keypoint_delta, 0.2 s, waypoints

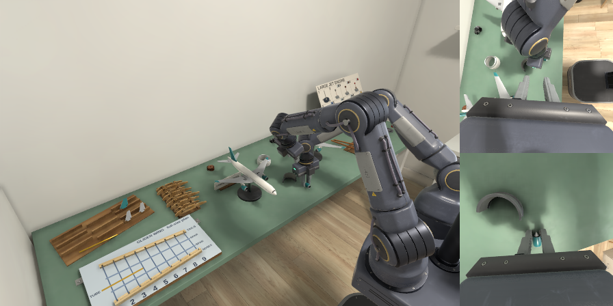R 336 830 1056, 13 99 6, 90 -14 41, 18. L 243 633 972, 33 84 43, 57 19 -80, 29. Base. Camera 848, -1 53 85, 100 1 0

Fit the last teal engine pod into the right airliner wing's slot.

R501484501503499500495501496 L510488490483504513490491514 B500500500
